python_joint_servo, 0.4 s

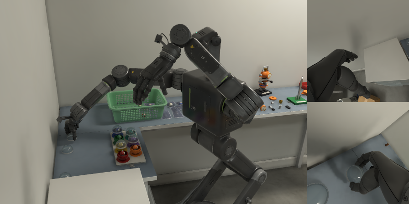R joints 95 45 -121 63 -112 75 -67, 569 -500 28, 0 0 -100, 8 -100 0, 49, tips 15 15 124, 24 79 125, 6 79 125, -10 41 64, -21 39 58. L joints 129 37 -73 81 86 -106 44, 484 198 516, 0 0 -100, -100 0 0, 96, tips 15 12 123, 21 -106 124, 4 -106 125, -13 -107 122, -28 -104 102. Torso joints 272. Base. Camera 1013 1034 952, -49 -76 -42, -84 54 0
right.servo_j([1.661, 0.787, -2.103, 1.092, -1.959, 1.317, -1.176])
right.gripper.move(0.049)
right.move_thumb(0.015, 0.015, 0.124)
right.move_index(0.024, 0.079, 0.125)
right.move_middle(0.006, 0.079, 0.125)
right.move_ring(-0.010, 0.041, 0.064)
right.move_little(-0.021, 0.039, 0.058)
left.servo_j([2.246, 0.637, -1.275, 1.419, 1.505, -1.842, 0.772])
left.gripper.move(0.096)
left.move_thumb(0.015, 0.012, 0.123)
left.move_index(0.021, -0.106, 0.124)
left.move_middle(0.004, -0.106, 0.125)
left.move_ring(-0.013, -0.107, 0.122)
left.move_little(-0.028, -0.104, 0.102)
torso.move(0.272)
base.move(0.000, 0.000, 0.000)

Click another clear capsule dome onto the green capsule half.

right.servo_j([1.837, 0.918, -2.101, 1.420, -1.998, 1.476, -1.124])
right.gripper.move(0.032)
right.move_thumb(0.018, 0.051, 0.114)
right.move_index(0.022, 0.060, 0.122)
right.move_middle(0.005, 0.059, 0.120)
right.move_ring(-0.010, 0.040, 0.060)
right.move_little(-0.020, 0.040, 0.055)
left.servo_j([2.246, 0.638, -1.275, 1.420, 1.506, -1.842, 0.772])
